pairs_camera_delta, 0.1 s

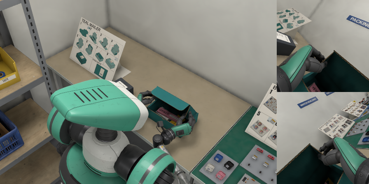R 256 118 1502, 35 -62 70, 91 6 -40, 0, tips 22 41 123, 26 56 127, 4 53 125, -12 49 121, -28 49 109. L 92 18 1606, 90 -27 35, 41 80 -44, 0, tips 20 -44 123, 19 -59 128, 4 -56 126, -12 -56 120, -28 -49 110. Base. Camera 1269, 0 -72 -70

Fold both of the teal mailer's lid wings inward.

R: position x=-4 y=-1 z=+5 rotation rx=-0.2 ry=-0.7 rz=-1.5 grip=+1 thumb thumb_x=-4 thumb_y=+19 thumb_z=-9 index index_x=-6 index_y=-19 index_z=-8 middle middle_x=+0 middle_y=-7 middle_z=-3 ring ring_x=+0 ring_y=+0 ring_z=+0 little little_x=+0 little_y=+0 little_z=+0 | L: position x=+4 y=+5 z=+1 rotation rx=+0.3 ry=+0.9 rz=+1.0 thumb thumb_x=-2 thumb_y=-19 thumb_z=-9 index index_x=+0 index_y=+23 index_z=-9 middle middle_x=+0 middle_y=+10 middle_z=-6 ring ring_x=-1 ring_y=+0 ring_z=+0 little little_x=+0 little_y=+0 little_z=+0 | base forward=+0 left=+0 turn_left=+0.0
